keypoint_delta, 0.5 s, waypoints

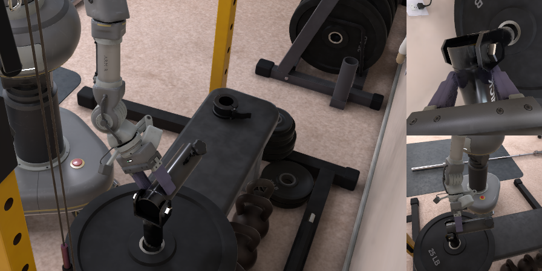R -31 1029 914, 55 78 -30, -68 63 38, 61. Camera 1632, 5 68 73, 100 -7 0

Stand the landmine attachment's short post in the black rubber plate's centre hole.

R495502500495503503509492495
